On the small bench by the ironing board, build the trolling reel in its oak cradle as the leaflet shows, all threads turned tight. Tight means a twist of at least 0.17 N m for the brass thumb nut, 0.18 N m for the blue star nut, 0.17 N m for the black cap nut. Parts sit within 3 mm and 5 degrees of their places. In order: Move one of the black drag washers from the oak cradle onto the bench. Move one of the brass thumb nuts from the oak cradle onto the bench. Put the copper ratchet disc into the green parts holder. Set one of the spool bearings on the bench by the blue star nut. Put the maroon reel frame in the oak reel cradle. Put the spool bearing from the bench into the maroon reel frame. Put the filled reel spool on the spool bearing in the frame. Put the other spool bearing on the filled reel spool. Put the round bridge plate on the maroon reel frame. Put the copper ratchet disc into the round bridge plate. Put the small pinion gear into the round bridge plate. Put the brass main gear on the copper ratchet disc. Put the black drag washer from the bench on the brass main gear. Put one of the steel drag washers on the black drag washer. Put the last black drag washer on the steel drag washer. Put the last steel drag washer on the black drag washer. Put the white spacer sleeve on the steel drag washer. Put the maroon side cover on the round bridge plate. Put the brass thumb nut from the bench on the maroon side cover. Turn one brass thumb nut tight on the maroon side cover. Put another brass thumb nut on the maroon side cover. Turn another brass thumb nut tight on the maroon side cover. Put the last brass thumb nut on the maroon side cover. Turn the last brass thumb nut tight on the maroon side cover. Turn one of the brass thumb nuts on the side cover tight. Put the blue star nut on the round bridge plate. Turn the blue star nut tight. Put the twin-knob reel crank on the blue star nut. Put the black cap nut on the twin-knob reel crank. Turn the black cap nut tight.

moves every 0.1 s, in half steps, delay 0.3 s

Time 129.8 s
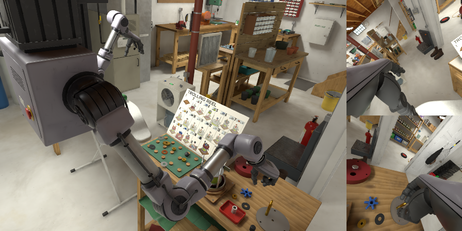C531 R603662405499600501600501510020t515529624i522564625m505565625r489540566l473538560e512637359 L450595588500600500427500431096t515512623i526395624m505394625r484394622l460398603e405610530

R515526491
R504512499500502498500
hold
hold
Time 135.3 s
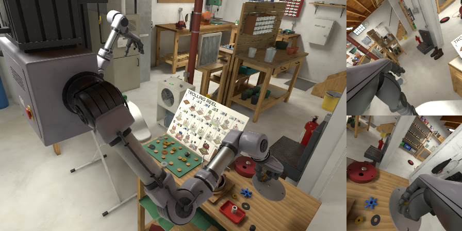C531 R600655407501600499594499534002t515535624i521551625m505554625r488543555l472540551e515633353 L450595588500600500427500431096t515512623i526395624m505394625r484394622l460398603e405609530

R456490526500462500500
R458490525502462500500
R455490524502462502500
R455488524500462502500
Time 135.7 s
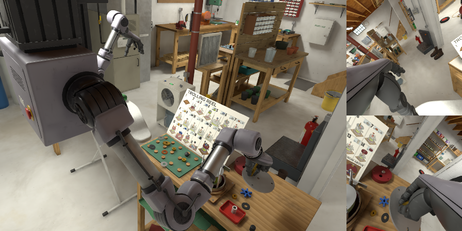C531 R591653412501600499582500558002t515535624i521551625m505554625r488543555l472540551e514632347 L450595588500600500427500431096t515512623i526395624m505394625r484394622l460398603e405609530

R456490526500462500500
R456490526500462500500
R456490526500462500500
R458488525500462500500
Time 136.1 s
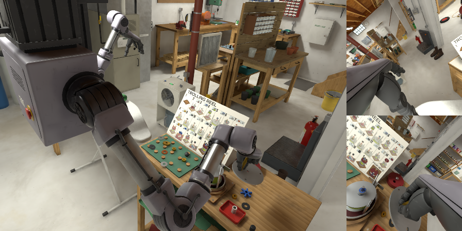C531 R581651417501600499563500578002t515535624i521551625m505554625r488543555l472540551e513630342 L450595588500600500427500431096t515512623i526395624m505394625r484394622l460398603e405610530

R458488525500462502500
R458490525500464502500
R456490526502462500500i499490496m500488493
R456490526502462500500
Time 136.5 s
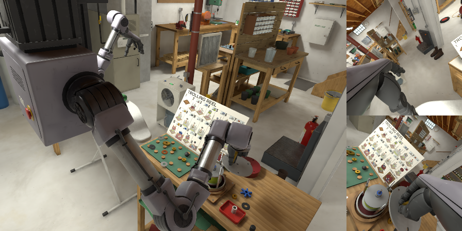C531 R572649423501600499540500592002t515535624i521551625m505554625r488543555l472540551e514629342 L450595588500600500427500431096t515512623i526395624m505394625r484394622l460398603e405610530

R458490525500464500500
R456492526500464502500
R459498523500466502500
R474518515500478500500
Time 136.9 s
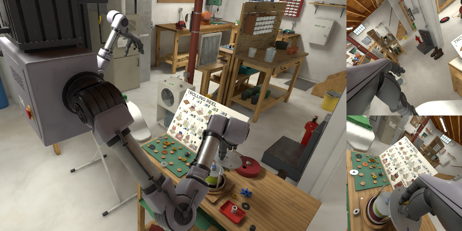C531 R563648428501600500514500599002t515535624i521551625m505554625r488543555l472540551e514630345 L450595588500600500427500431096t515512623i526395624m505394625r484394622l460398603e405610530

R489536508500490500500
R496530501
hold
R502500500
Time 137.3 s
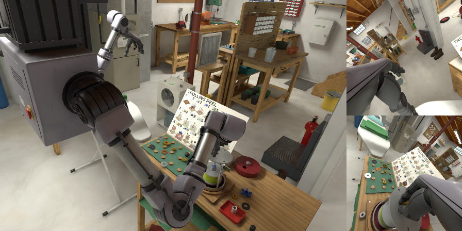C531 R556650432501600500494500600002t515535624i521551625m505554625r488543555l472540551e513634351 L450595588500600500427500431096t515512623i526395624m505394625r484394622l460398603e405610530

hold
hold
hold
hold
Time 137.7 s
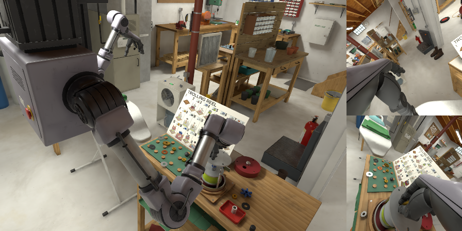C531 R556653432501600500493500600002t515535624i521551625m505554625r488543555l472540551e511636352 L450595588500600500427500431096t515512623i526395624m505394625r484394622l460398603e405610530

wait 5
R498500500501500496500
R498502498505498493500
R496506499510496488500
R495506497512496486500
R494506499510496488500
R496504501507498491500
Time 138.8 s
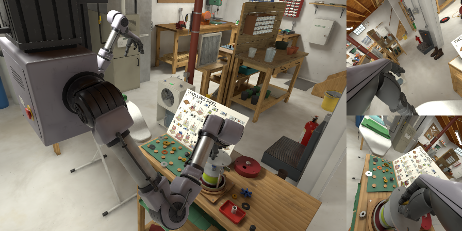C531 R555653432503600502493499600002t515535624i521551625m505554625r488543555l472540551e510636351 L450595588500600500427500431096t515512623i526395624m505394625r484394622l460398603e405610530

hold
R500500500502500498500
hold
hold
